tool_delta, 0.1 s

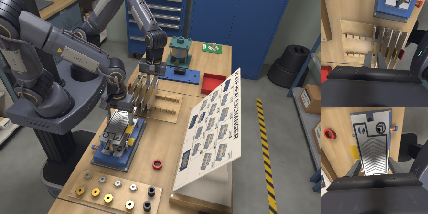R -133 630 612, -1 100 0, -97 -1 24, 79. L -18 616 823, -8 100 1, -98 -8 17, 16. Base. Camera 756, 3 67 74, 100 -4 0

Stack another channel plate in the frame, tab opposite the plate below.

R500500499500500500490 L499497502508500507500 B500500500
